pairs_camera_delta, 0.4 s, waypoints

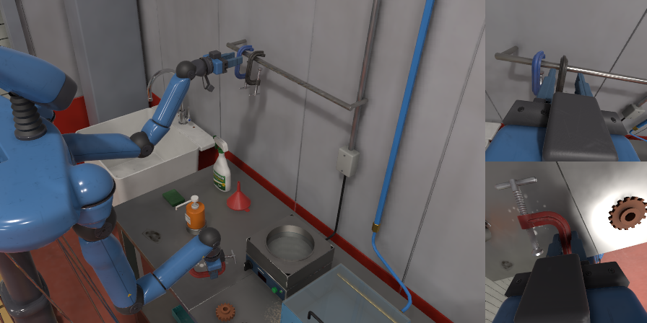R -110 413 1741, 0 69 73, 31 69 -65, 21. L -27 -401 1817, 80 -32 51, 60 47 -65, 40. Camera 1437, 1 -81 -58

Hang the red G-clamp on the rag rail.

R: position x=-7 y=-114 z=+33 rotation rx=+6.5 ry=+1.0 rz=+25.1 grip=-21 | L: position x=-45 y=+53 z=-42 rotation rx=+0.0 ry=+3.1 rz=+1.7
